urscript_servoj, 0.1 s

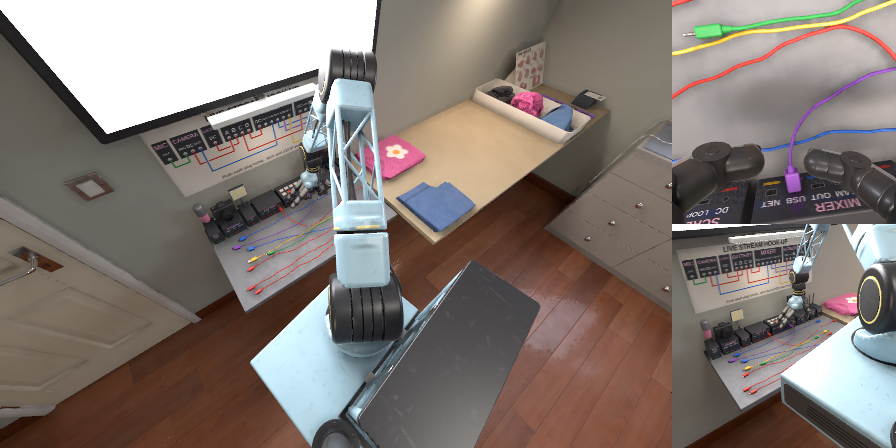R joints 43 56 14 97 -20 30 -85, 640 -373 83, 0 2 -100, 38 93 2, 29, tips 0 -27 157, 30 125 157, 0 26 160, -30 124 157. Torso joints 632. Base. Camera -9 151 994, 41 -42 -81, -72 -69 0
servoj([0.7533, 0.9758, 0.2388, 1.6843, -0.3576, 0.5306, -1.4869])
rq_move(206)
set_thumb([0.000, -0.027, 0.157])
set_index([0.030, 0.125, 0.157])
set_middle([0.000, 0.026, 0.160])
set_ring([-0.030, 0.124, 0.157])
set_torso([0.632])
set_base([0.000, 0.000, 0.0000])

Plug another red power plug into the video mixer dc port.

servoj([0.8162, 0.9835, 0.2242, 1.6471, -0.3221, 0.5526, -1.4642])
rq_move(205)
set_thumb([0.000, -0.028, 0.158])
set_ring([-0.030, 0.125, 0.157])
set_base([0.000, 0.000, 0.0002])
